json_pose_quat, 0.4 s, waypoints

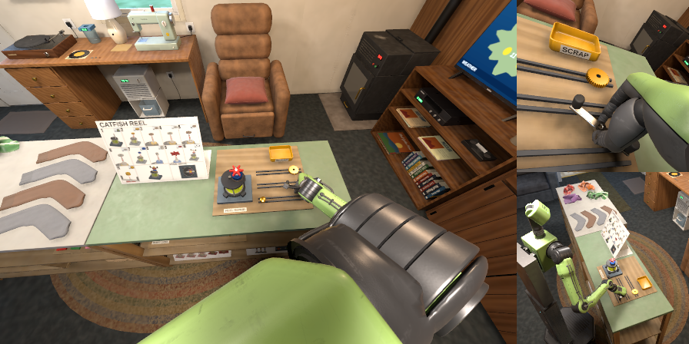R 363 -394 33, 11 9 -99, 62 -78 0, 4, tips 15 33 124, 16 60 125, 7 44 63, -10 42 56. Base. Head -31 56. Camera 111 -37 759, 48 -29 -83, -51 -86 0
{"arm": {"position": [0.363, -0.394, 0.033], "rotation": [0.025, -0.942, -0.328, -0.065], "gripper": 0.004, "thumb": [0.015, 0.033, 0.124], "index": [0.016, 0.060, 0.125], "middle": [0.007, 0.044, 0.063], "ring": [-0.010, 0.042, 0.056]}, "base": [0.000, 0.000, 0.000], "head": [-0.539, 0.974]}

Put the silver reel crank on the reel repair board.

{"arm": {"position": [0.363, -0.393, 0.026], "rotation": [0.025, -0.939, -0.338, -0.063], "gripper": 0.000, "thumb": [0.016, 0.043, 0.121], "index": [0.017, 0.051, 0.122], "middle": [0.006, 0.044, 0.063], "ring": [-0.010, 0.042, 0.057]}, "head": [-0.537, 0.973]}
